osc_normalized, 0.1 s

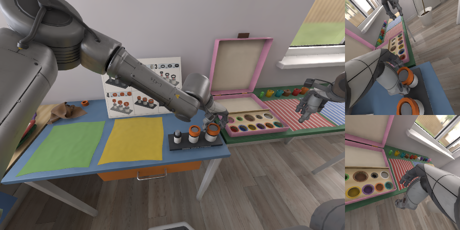R 442 -581 908, 0 0 -100, 71 -71 0, 50, tips 13 17 134, 25 84 135, 7 84 135, -11 44 71. L 477 -239 842, 0 1 -100, -24 97 1, 56, tips 13 -15 134, 26 -87 136, 6 -87 136, -11 -43 71. Base. Head -8 42. Camera 136 -16 1250, 74 -10 -67, -14 -99 0

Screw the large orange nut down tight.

[0.000, 0.000, 0.000, 0.000, 0.000, 0.000, 0.02, 0.000, 0.000, 0.000, 0.000, 0.000, 0.000, 0.000, 0.000, 0.000, 0.000, 0.000, 0.000, 0.000, 0.000, 0.000, 0.000, 0.006, 0.193, -0.08, 0.000, 0.000, 0.000, 0.000, 0.000, 0.000, 0.000, 0.000, 0.000, 0.000, 0.000, 0.000, 0.000, 0.000, 0.000, 0.000, 0.000]
